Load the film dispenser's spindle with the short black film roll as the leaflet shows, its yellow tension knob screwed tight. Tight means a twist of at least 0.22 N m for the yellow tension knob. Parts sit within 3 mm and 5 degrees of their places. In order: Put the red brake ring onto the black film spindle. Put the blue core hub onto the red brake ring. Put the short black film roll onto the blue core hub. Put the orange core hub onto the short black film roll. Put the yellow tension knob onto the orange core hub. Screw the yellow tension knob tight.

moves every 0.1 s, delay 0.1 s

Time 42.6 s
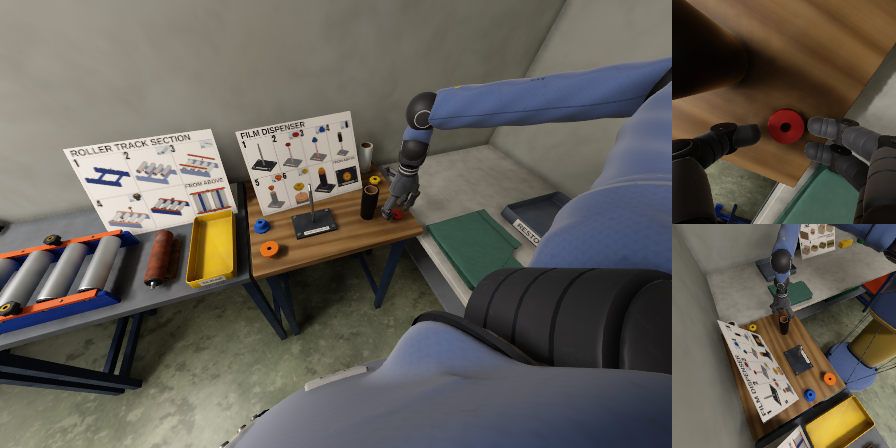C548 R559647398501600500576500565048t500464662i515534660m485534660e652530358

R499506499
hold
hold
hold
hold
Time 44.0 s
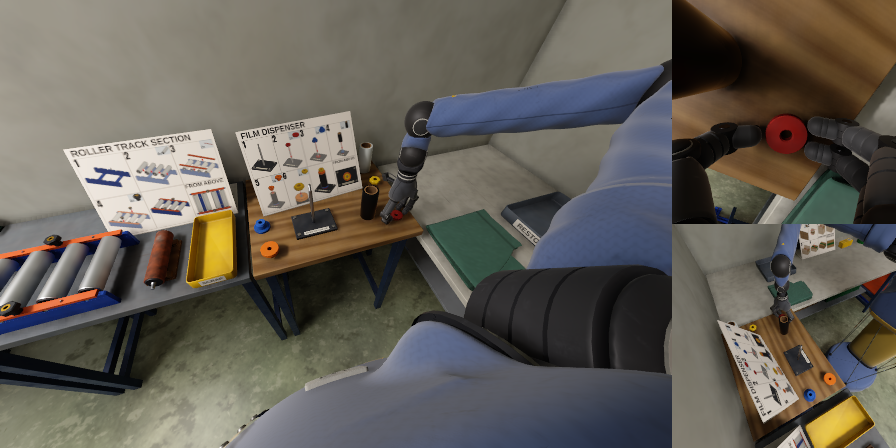C548 R559652398500600500576500565047t500464659i515534660m485534660e652532358

R499502499e504511498
R500498498e502498498
Rt500499500
hold
hold
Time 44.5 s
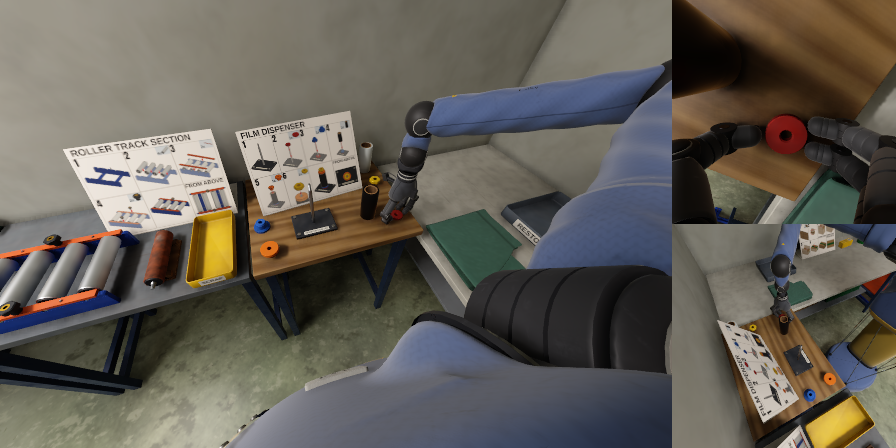C548 R559652398500600500576500565048t500464659i515535660m485535660e652531358

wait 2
Rt500505500i500495500m500495500
hold
Ri500495500m500495500
Rt500503500i500495500m500495500
R499499499t500502499i500499500m500499500
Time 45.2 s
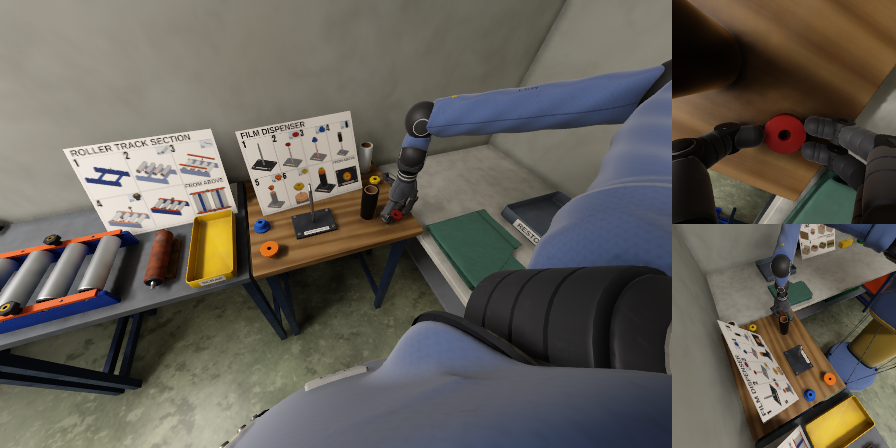C548 R559652398500600500576500565040t500467659i515530660m485530660e652531358

Rt500504498i500499499m500499499
Rt500505498i500499499m500499499
Ri500497499m500497499
R500499499
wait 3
R500494499
R499488499
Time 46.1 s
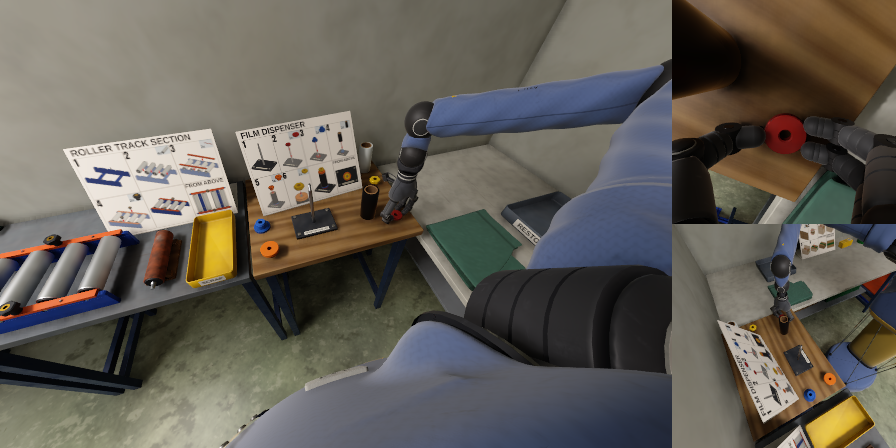C548 R559652398500600500576500565039t500469658i515530660m485530660e652531358

R498486497
R496485494
R491484488500501500500
R486483482500502500500
R480480474500502500500e492489505
